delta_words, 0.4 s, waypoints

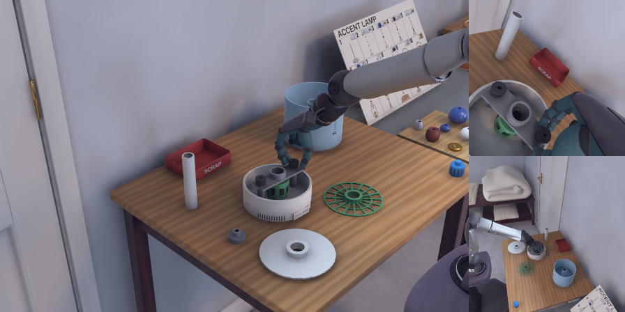R 123 771 1253, 1 100 -1, -80 1 60, 29, tips 15 25 125, 23 69 126, 7 69 125, -10 40 66, -21 39 59. Base. Camera 867, -1 52 86, 100 2 0

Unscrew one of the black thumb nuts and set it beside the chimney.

R left 2 up 2 tipaway 1 cw 33 open 1t500499500m500500500r500500500l500500500
